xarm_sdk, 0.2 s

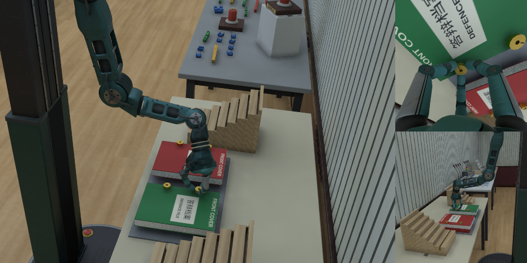R 429 -43 819, -1 0 -100, -51 86 1, 20, tips 0 -18 152, 16 9 152, -15 9 151. Base. Camera 556 -1265 1900, -10 82 -57, 99 16 6
arm.set_servo_cartesian([428.9, -43.3, 819.3, 179.6, -0.1, -149.6])
arm.set_gripper_position(112)
arm.move_thumb(0.0, -18.2, 151.7)
arm.move_index(16.0, 9.2, 151.9)
arm.move_middle(-15.2, 8.8, 151.4)
base.move(0.0, 0.0, 0.0)

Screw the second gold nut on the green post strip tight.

arm.set_servo_cartesian([430.1, -42.8, 819.4, 179.6, -0.1, -179.8])
arm.set_gripper_position(25)
arm.move_thumb(0.0, -9.3, 147.6)
arm.move_index(3.0, 2.2, 145.8)
arm.move_middle(-3.1, 1.7, 145.4)
base.move(0.1, 0.0, 0.0)
